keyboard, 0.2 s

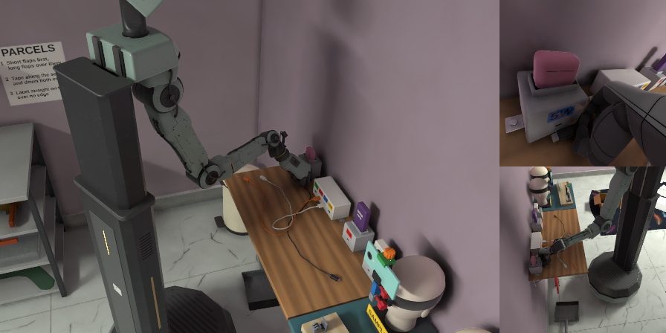R 247 1247 1550, 15 96 21, 85 -2 -53, 0, tips 23 44 128, 26 61 130, 8 52 83, -13 48 74. Base. Camera 1244, 1 60 80, 100 -2 0

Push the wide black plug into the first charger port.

> middle 0 0 -4 ring 0 1 -2
